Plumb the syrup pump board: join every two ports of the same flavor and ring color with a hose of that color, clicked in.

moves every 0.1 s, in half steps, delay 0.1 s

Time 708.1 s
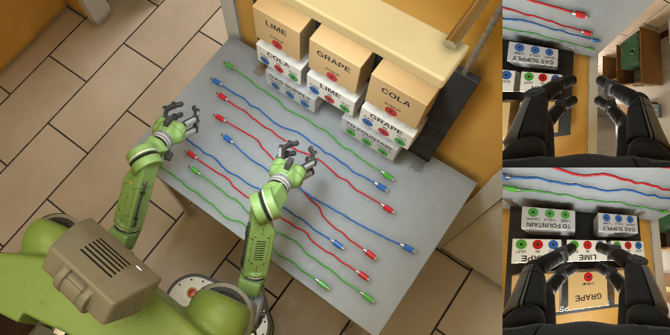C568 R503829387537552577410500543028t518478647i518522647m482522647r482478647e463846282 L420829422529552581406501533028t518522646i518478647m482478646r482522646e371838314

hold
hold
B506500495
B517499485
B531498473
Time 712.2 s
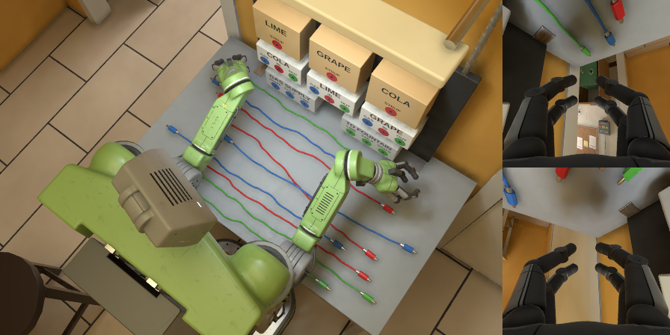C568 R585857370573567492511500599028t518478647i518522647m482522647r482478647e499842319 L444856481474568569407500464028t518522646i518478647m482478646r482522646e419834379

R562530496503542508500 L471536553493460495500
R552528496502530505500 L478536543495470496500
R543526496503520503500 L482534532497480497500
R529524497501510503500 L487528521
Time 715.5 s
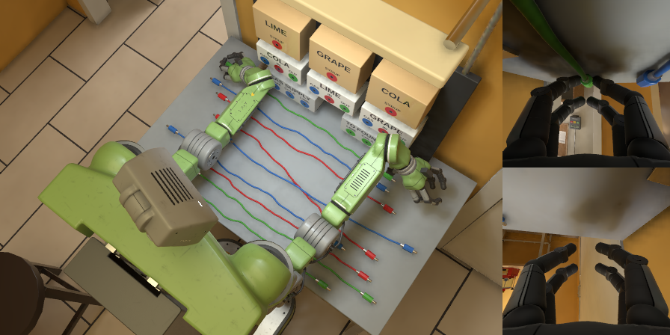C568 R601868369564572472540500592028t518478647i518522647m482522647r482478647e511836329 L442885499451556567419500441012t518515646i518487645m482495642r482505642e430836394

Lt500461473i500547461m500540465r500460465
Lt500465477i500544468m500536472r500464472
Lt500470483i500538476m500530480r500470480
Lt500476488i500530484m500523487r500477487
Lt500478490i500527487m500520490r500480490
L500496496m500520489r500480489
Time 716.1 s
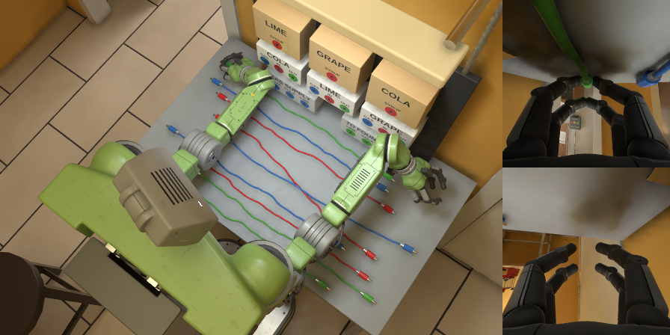C568 R601868369564572472540500592028t518478647i518522647m482522647r482478647e511836329 L442885499451556567419500441012t518514646i518487645m482495643r482505643e430836394

L505480483t500478490i500526487m500519489
L510464465502502501500t500479490i500526487m500518489r500482489
L523456440502506501500t501481491i500524488m500517491r500483491
L535458417500508500500t501478489i500528485m500520488r500480488
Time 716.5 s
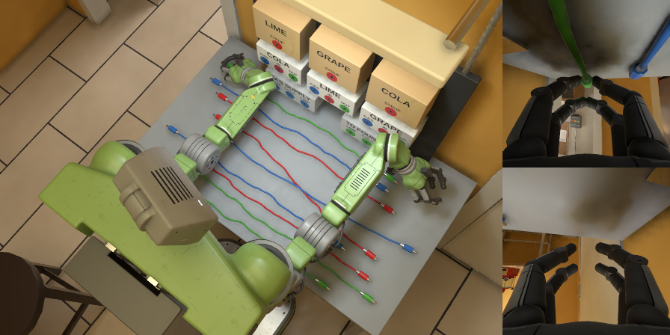C568 R601868369564572472540501592028t518478647i518522647m482522647r482478647e511836329 L445879492453556568418500443012t518514646i518486646m482495643r482505643e428838388

L546466400500510500500t500475487i500531482m500524485r500476485
L553478394500512500500t500473485i500535479m500527482r500473482
L556488391500516500500t500470483i500538476m500530479r500470479
L558492392499522502500t500468480i500540473m500533476r500467476
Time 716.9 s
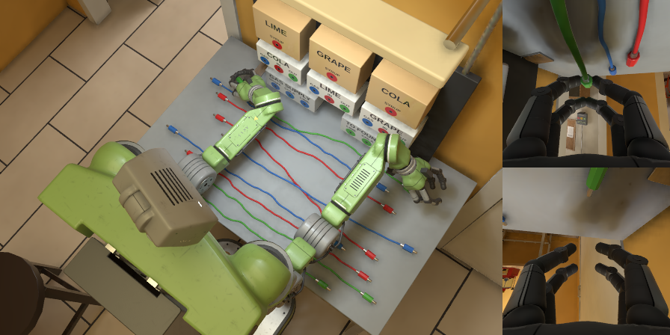C568 R601868369564572472540501592028t518478647i518522647m482522647r482478647e511836329 L456874471460556573412501452011t519514646i518487646m482495643r482505643e424841373

L557492394499532502500t500467479i500542471m500534474r500466474
L555486399500544500500t500468480i500541472m500533475r500467475
L546484420500552500500t500469481m500533476r500467476
L537482442500556500500
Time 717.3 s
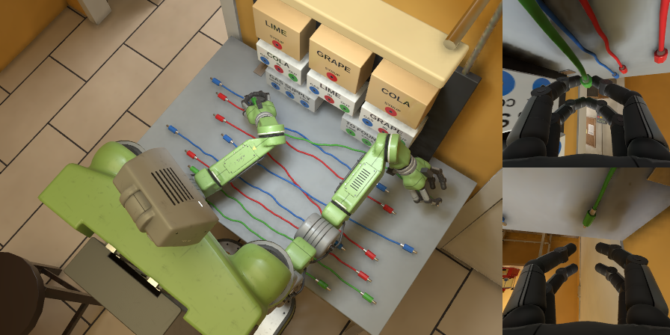C568 R601868369564572472540501592028t518478647i518522647m482522647r482478647e511836329 L469872451483556581402500480011t519513646i518486645m482495643r482505643e414844359

L531482461500558500500
R498498499 L528482470500558500500
L526482480500556500500
L524482484500554500500
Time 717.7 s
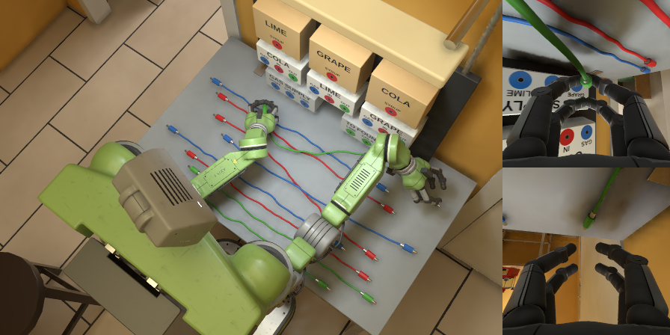C568 R601868369564572472540501592028t518478647i518522647m482522647r482478647e511836329 L476868444517556581402500521011t519513646i518486645m482495643r482505643e401844352

L520482489501548498500t500470482i500539475m500531478r500470478
L516486492501542498500i500540474m500531477r500469477
L514488497500534500500i500539475m500531478r500469478
L512490498502528501500t500476487i500531482m500523485r500477485
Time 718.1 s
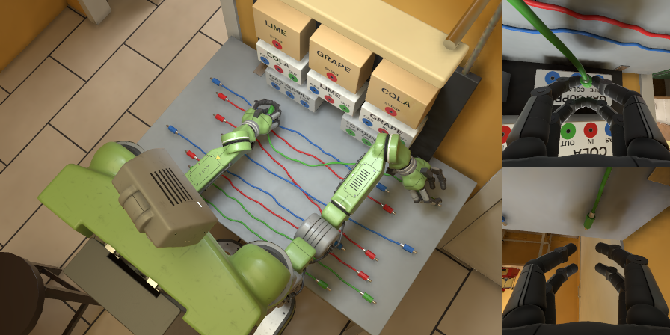C568 R601868369564572472540500592028t518478647i518522647m482522647r482478647e511836329 L481865442541556572413500550011t519513646i518486646m482495643r482505643e397843348

L507494499500522500500t500482492i500523489m500515492r500485492
L503496497500516500500t500484493i500520492m500512494r500488494
L503496499i500521491r500487494
Lm500513493r500487493
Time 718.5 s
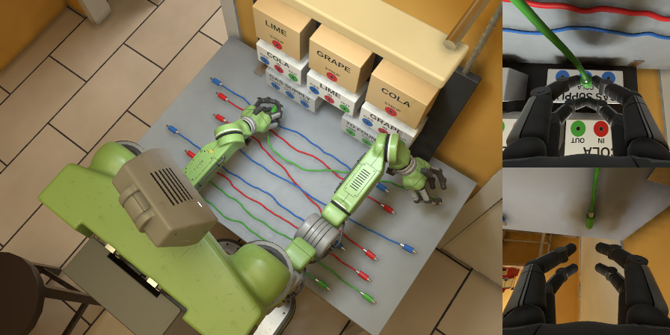C568 R601868369564572472540500592028t518478647i518522647m482522647r482478647e511836329 L483864442550556567420500560012t519514646i518486646m482495643r482505643e397842348

hold
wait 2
R503518493501502498500t500501500i500499500m500499500r500501500
R507538488500502496500t500510497i500486496m500486496r500514496 Lt500485493i500520491m500512494r500488494
R515552491497504492500t500502500i500498500m500498500r500502500
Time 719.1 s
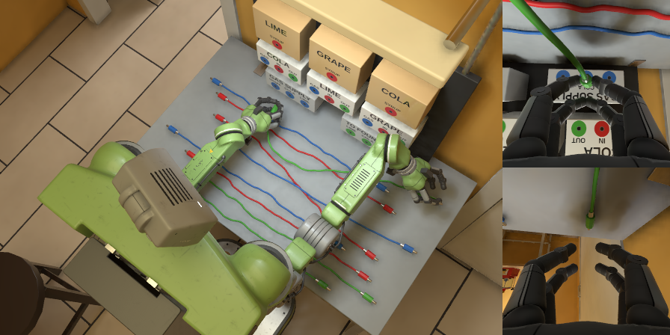C568 R602871368564571471541500591026t518479647i518521646m482521646r482479646e511837328 L483864442549556567420500560012t519514646i518486646m482495643r482505643e397842348

R518554499495506487500t500508498i500489497m500489497r500511497
R514550504495506487500t500497502i500504502m500504502r500496502
R506542502495504491500t500497501
R500528500i500506502m500506502r500494502
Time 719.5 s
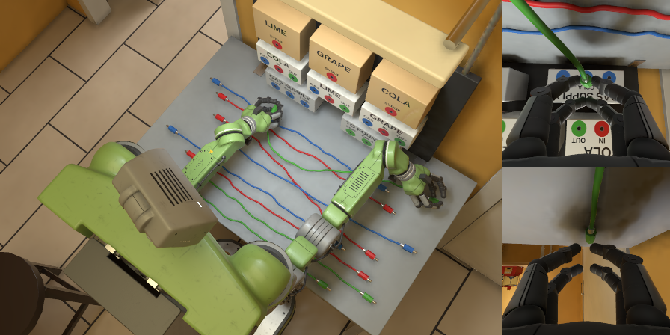C568 R605882368568565466545500590015t518484646i518515645m482515645r482485645e512839331 L483864442549556567420500560012t519514646i518486646m482495643r482505643e397842348

R498518499
R498510499
hold
hold
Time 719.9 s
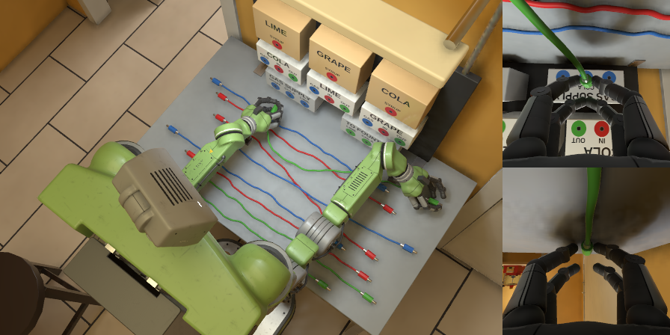C568 R605885368568564465545500589022t518481647i518518647m482519647r482481647e513839331 L483864442549556567420500560012t519514646i518486646m482495643r482505643e397842348

Rt500503500i500498500m500497500r500503500
Rt500505500i500495500m500495500r500505500
Rt500505500m500495500r500505500
Rt500505500i500495500m500495500r500505500
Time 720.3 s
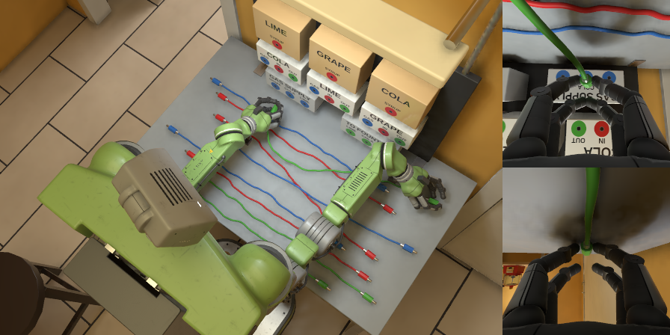C568 R606885368569564466545500589017t518484647i518517647m482516647r482484647e513839331 L483864442549556567420500560012t519514646i518486646m482495643r482505643e397842348

Rt500508497i500488496m500489496r500511496
Rt500524487i500465480m500468480r500532480
Rt500535476i500451462m500456464r500544464
Rt500531481i500455468m500466474r500534474
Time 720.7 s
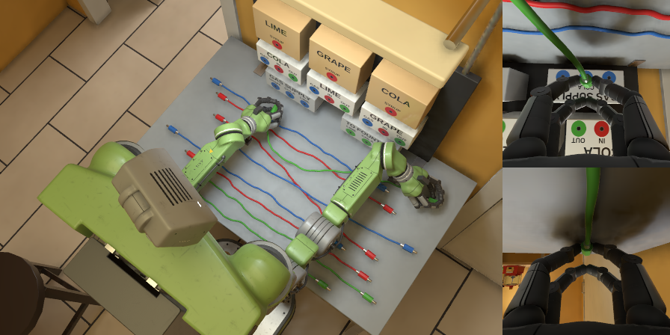C568 R605885368569564466545500589011t518488646i518515646m482505642r482495642e512840331 L483864442549556567420500560012t519514646i518486646m482495643r482505643e397842348

Rt500529482i500456469m500467476r500533476
Rt500530482i500455469m500466476r500534476
Rm500466475r500534475
R496496498 L499496497
R489476500500498500500 L500488494
R477454503500494500500t500527484i500458473m500469479r500531479 L503478488
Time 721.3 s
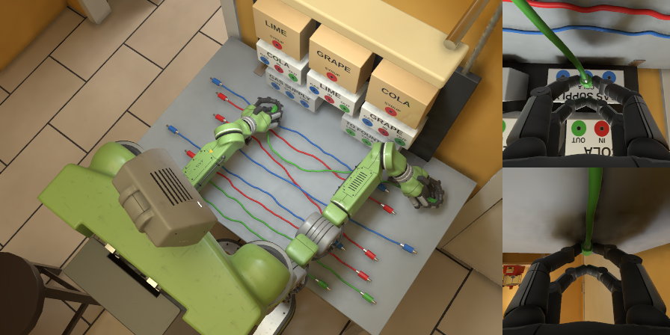C568 R605883368569564466544500590011t518489645i518515646m482505642r482495642e512840330 L483863442549556567420500560012t519514646i518486646m482495643r482505643e397842348

R453438509500480500500t500521489i500466481m500477486r500523486 L502466484
R429432514500464500500t500515493i500473487m500485492r500516492 L504460480500498500500
R405440521500452500500t500517492i500471485m500482490r500518490 L505454478500494500500
R390452526500446500500t500520490i500467482m500478487r500522487 L506448474500492500500
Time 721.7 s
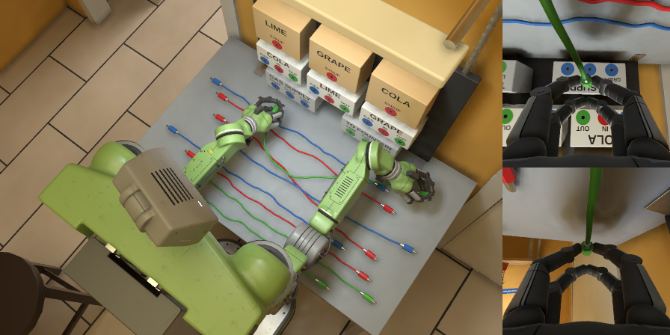C568 R591871372575564483522500598012t518488646i518515646m482505643r482495643e500844321 L484855438548556568419500558012t519514646i518486646m482495643r482505643e397840348

R384464528500442500500t500524488i500464479m500474484r500526484 L509446473500492500500e511500511
R384470530500442500500t500529483i500457471m500467477r500533477 L509446473500492500500t500482491i500524488m500516491r500484491e512498512
R383478531498442499500t500540469i500446450m500456457r500544457 L508444475500494500500t500478489i500529485m500521488r500479488e515494511
R383480536500442500500t500540469i500445448m500455456r500545456 L507446477500494500500i500530484m500522487r500478487e515492511
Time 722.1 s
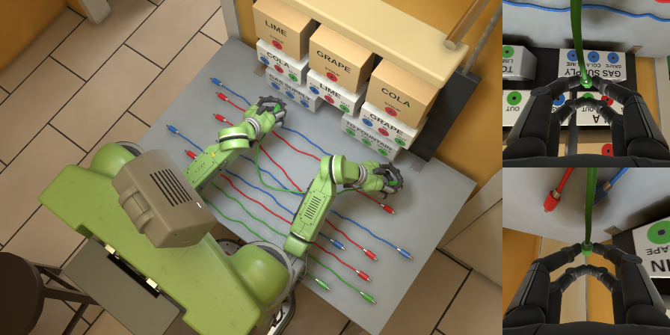C568 R569864378576564511485500599011t518488646i518515646m482505643r482495643e489848308 L486845433545556570416500554012t519514646i518486646m482495643r482505643e398840349

R386488544500442500500t500540469e467514445 L507456479500494500500t500477488e521502513
R392492552500442500500i500444447r500545455 L507456479500494500500m500522487r500478487e520498510
R403500561500444500500 L506462481500494500500
R415500569502448501500 L507464483
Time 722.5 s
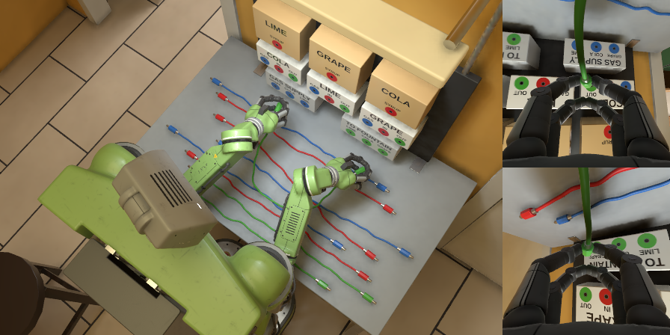C568 R546862389565564541446501584010t518489645i518515646m482504642r482496642e481850296 L487836429542556572413500550012t519513646i518486646m482495643r482505643e402839352

R433506572501454503500 L504472486500498500500
R454508570499462502500 L503474488500498500500
R478510562500472500500 L503478488
R497510553502482501500 L502482490
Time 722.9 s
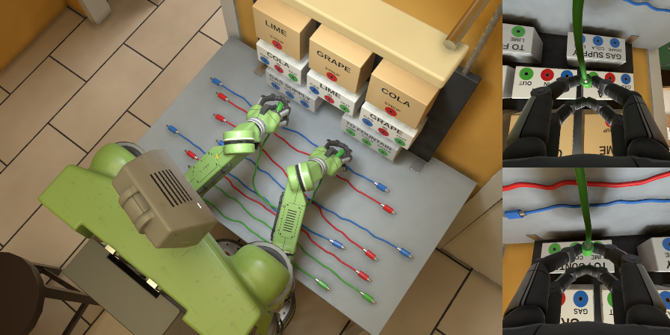C568 R533863404550564558424501565010t518489645i518515646m482504642r482496642e481850297 L488830426540556573412500548012t519513646i518486646m482495643r482505643e404837353

R508506538 L500486494
R510504524 L500490494
R506502511500498500500t500538473i500445450m500456459r500544459 L500494496
R501500503t500533478i500449459m500461467r500539467
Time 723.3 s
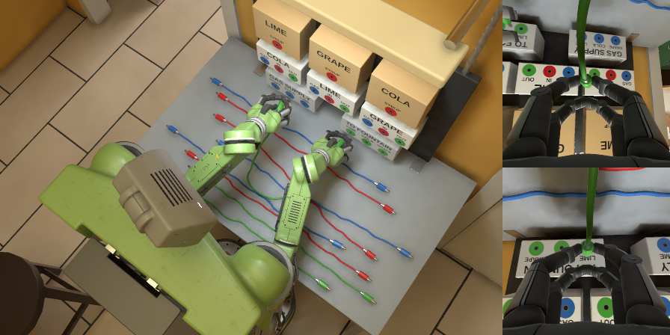C568 R535865412546564561420500560010t518489645i518515646m482504642r482496642e483850304 L489828425540556573413500548012t519513646i518486646m482495643r482505643e405836353

Rt500528483i500454468m500466475r500534475
Rt500523488i500461476m500473483r500527483
Rt500519491i500466481m500478487r500522487
hold
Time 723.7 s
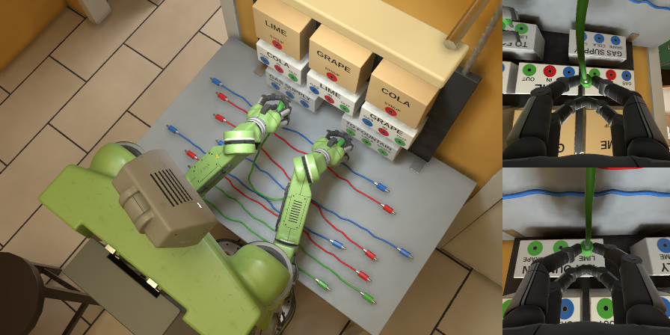C568 R535865412546564561420500560011t518488646i518515646m482505643r482495643e483850304 L489828425540556573413500548012t519513646i518486646m482495643r482505643e405836353

L499498497
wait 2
Ri500467482m500478487r500522487
R501502503
R506512507499500502500
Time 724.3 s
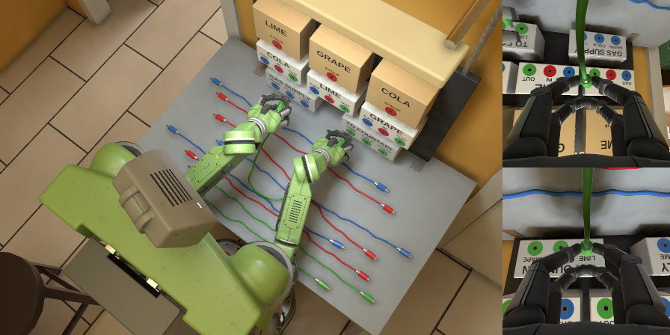C568 R535865412546564561420500560011t518487646i518515646m482505643r482495643e483850304 L489827425540556573413500548012t519513646i518486646m482495643r482505643e405836353

R511518511497500503500
R514520514
R513516516497500501500i499468483m500479488
R512512514497500501500
